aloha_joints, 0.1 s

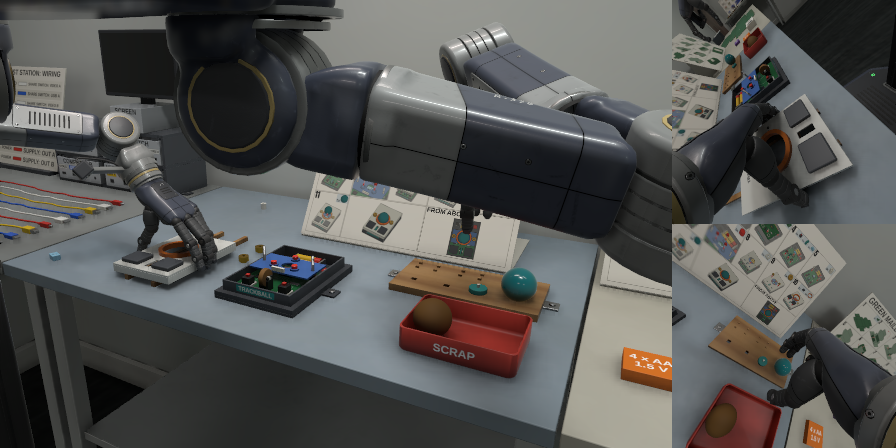R joints 78 81 -79 117 64 -74 38, 458 -293 153, 0 0 -100, 100 0 0, 63, tips 15 8 124, 24 85 125, 7 86 126, -10 40 66, -21 40 59. L joints 73 77 -105 101 110 -62 -71, 379 209 16, 0 -2 -100, -1 100 -2, 96, tips 16 25 115, 21 -116 118, 4 -115 121, -12 -115 117, -28 -104 103. Torso joints 519. Base. Camera -270 -466 382, 83 45 -32, 48 -88 0
[1.272, 1.340, -1.824, 1.760, 1.925, -1.075, -1.237, 1.00, 0.016, 0.025, 0.115, 0.021, -0.116, 0.118, 0.004, -0.115, 0.121, -0.012, -0.115, 0.117, -0.028, -0.104, 0.103, 1.353, 1.418, -1.384, 2.034, 1.122, -1.288, 0.666, 0.65, 0.015, 0.008, 0.124, 0.024, 0.085, 0.125, 0.007, 0.086, 0.126, -0.010, 0.040, 0.066, -0.021, 0.040, 0.059, 0.519, 0.000, 0.000, 0.000]

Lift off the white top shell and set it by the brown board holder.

[1.273, 1.340, -1.824, 1.761, 1.925, -1.075, -1.237, 1.00, 0.016, 0.030, 0.112, 0.021, -0.120, 0.115, 0.004, -0.119, 0.118, -0.012, -0.120, 0.114, -0.028, -0.111, 0.098, 1.353, 1.418, -1.384, 2.034, 1.122, -1.288, 0.666, 0.65, 0.015, 0.008, 0.124, 0.024, 0.085, 0.125, 0.007, 0.086, 0.126, -0.010, 0.040, 0.066, -0.022, 0.039, 0.059, 0.519, 0.000, 0.000, 0.000]
